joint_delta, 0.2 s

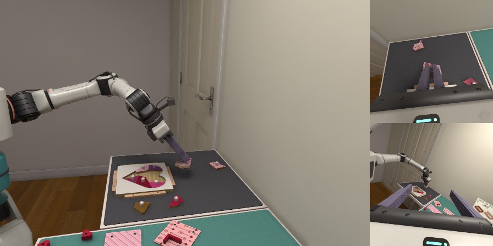R joints 43 31 17 120 -73 87 -27, 403 -157 319, 30 95 -7, 92 -27 27, 128. L joints 116 57 -116 91 -113 77 80, 602 463 82, 44 42 -79, 69 -72 0, 11. Torso joints 205. Base. Camera 974 -218 435, -46 84 -28, 87 49 3

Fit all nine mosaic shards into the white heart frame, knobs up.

R500500500500500500501500 L512549510549507466413489
